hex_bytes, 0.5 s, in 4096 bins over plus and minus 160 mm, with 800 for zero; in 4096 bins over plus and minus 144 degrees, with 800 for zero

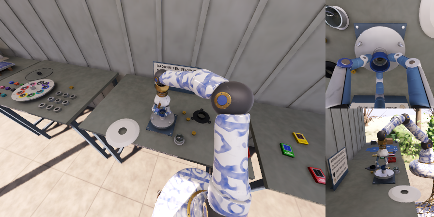R -1 557 471, 1 100 0, -69 1 72, 42, tips 0 -29 146, 25 14 146, -25 14 147. Base. Head 17 48. Camera 672, 0 74 67, 100 0 0

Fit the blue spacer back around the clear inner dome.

80080389A800800800D04800800800800800800800800800800800800800800
